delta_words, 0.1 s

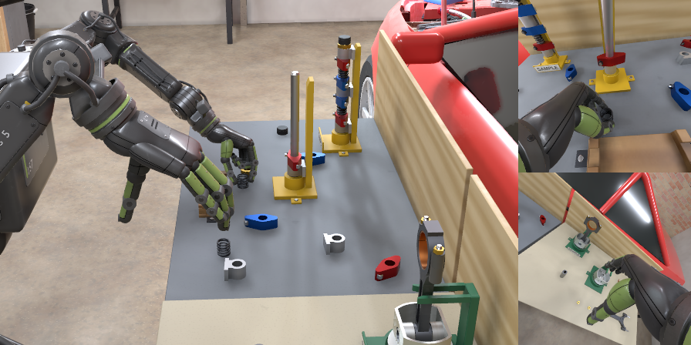R -109 437 747, 0 100 0, 100 0 2, 96, tips 15 -12 123, 21 106 124, 4 106 125, -13 107 122, -28 104 102. L -51 793 1515, 14 87 -48, -96 0 -28, 13, tips 15 -27 125, 15 -65 126, 6 -44 75, -10 -40 67, -21 -39 60. Base. Camera 816, -1 46 89, 100 2 0

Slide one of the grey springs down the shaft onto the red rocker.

R right 0 L right 0 tipaway 0 close 13t501491497i502509497m500500497r500500497l500500498 B500500500
